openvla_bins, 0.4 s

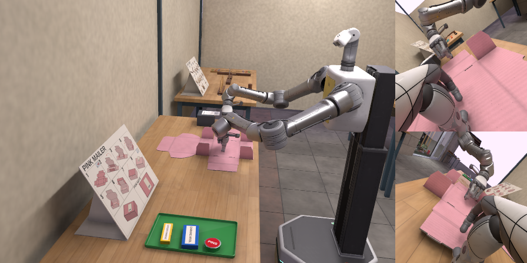R 187 -19 2189, -7 100 6, -13 5 -99, 17, tips 15 25 124, 18 70 124, 6 47 80, -11 44 71. L 145 91 1944, 0 83 56, -14 56 -82, 9, tips 17 -33 121, 18 -70 124, 7 -47 80, -11 -43 71. Base. Camera 784, 3 -93 -36

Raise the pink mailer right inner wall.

127 113 111 109 126 129 1 130 133 126 128 128 128 128 128 128 128 128 128 128 128 128 128 128 128 36 128 129 128 128 128 128 128 128 128 128 128 128 128 128 128
